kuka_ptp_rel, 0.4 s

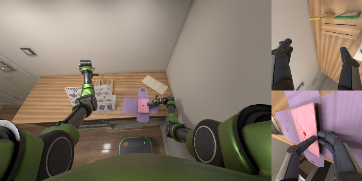R joints 20 10 57 71 -94 64, 485 -171 849, 8 57 -82, -11 -81 -57, 4, tips 0 -10 145, 12 12 148, -12 12 148. L joints 13 40 59 -15 -97 -17, 764 409 1062, 62 17 -77, -78 19 -59, 126, tips 0 75 145, 12 -74 147, -12 -74 147. Torso joints 785. Base. Camera 105 -4 1776, 53 -3 -85, -6 -100 0

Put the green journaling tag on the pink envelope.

R: PTP_REL {A1 -4.14, A2 -2.98, A3 8.79, A4 -7.85, A5 4.60, A6 6.90}
R: GRIP(14.0)
R: SET_thumb({thumb_x 0.0, thumb_y -5.2, thumb_z 0.1})
R: SET_index({index_x 0.0, index_y 3.4, index_z -0.8})
R: SET_middle({middle_x 0.0, middle_y 4.2, middle_z -0.7})
L: PTP_REL {A1 -0.02, A2 0.06, A3 -0.12, A4 -0.01, A5 0.05, A6 0.03}
